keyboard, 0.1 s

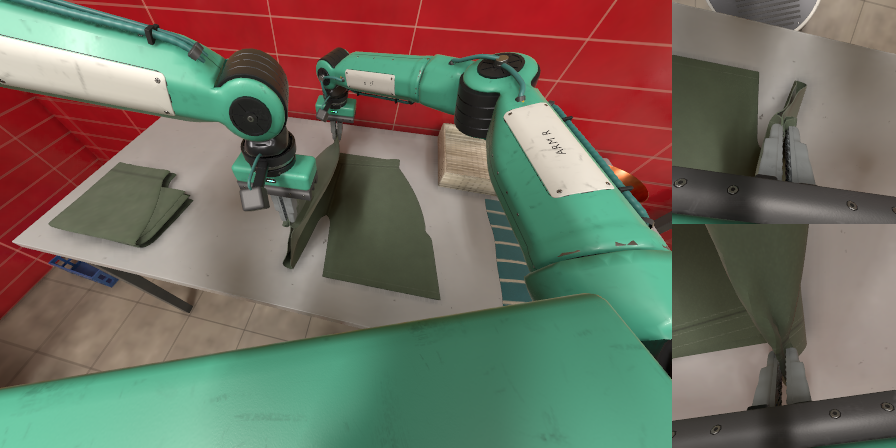R 5 454 677, 4 99 15, -98 0 21, 6. L -86 335 260, 1 100 1, -98 1 19, 4. Base. Head -9 54. Camera 549, 0 82 58, 100 0 0

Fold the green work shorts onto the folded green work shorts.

R> x1 L> x4 B -9 -24 0.0
